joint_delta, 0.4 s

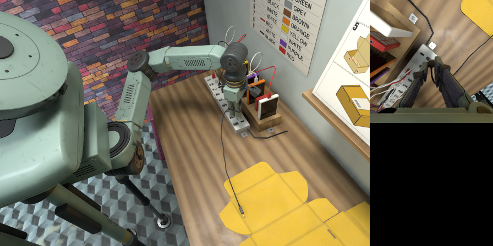R joints -69 103 75 110 72 99 6, 657 89 127, 0 -1 -100, -77 -64 1, 14. Torso joints 597. Base. Camera 426 -463 798, 3 66 -75, 94 -28 -20

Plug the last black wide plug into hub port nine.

R530500524454518491882491 B500500500
